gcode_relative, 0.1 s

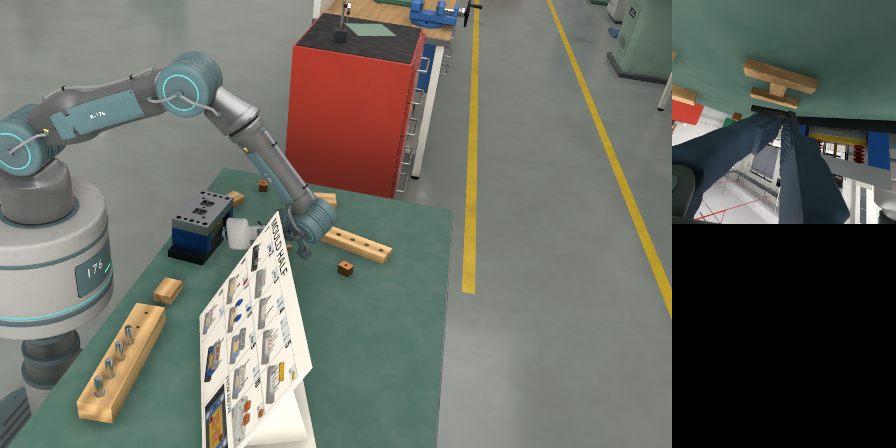R 522 182 44, -59 54 -60, -69 -72 3, 4. Base. Camera 906 -1093 924, -14 83 -53, 97 23 11

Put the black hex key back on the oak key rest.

G91 G1 X0.0 Y0.4 Z-2.7 A0.1 B0.1 C-0.3 S0.0
